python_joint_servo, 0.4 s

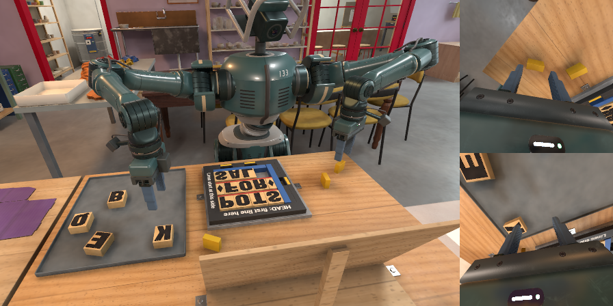R joints 123 60 -123 95 -74 84 130, 467 -353 84, 0 1 -100, -98 18 0, 62. L joints 126 56 -120 132 -75 78 -76, 328 208 68, 0 0 -100, 57 -82 0, 52. Torso joints 317. Base. Camera 978 -230 482, -86 10 -50, 13 99 -2
right.servo_j([2.147, 1.041, -2.155, 1.664, -1.291, 1.473, 2.274])
right.gripper.move(0.062)
left.servo_j([2.193, 0.983, -2.088, 2.312, -1.310, 1.367, -1.319])
left.gripper.move(0.052)
torso.move(0.317)
base.move(0.000, 0.000, 0.000)

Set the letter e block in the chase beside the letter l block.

right.servo_j([2.060, 1.011, -2.140, 1.305, -1.290, 1.494, 2.034])
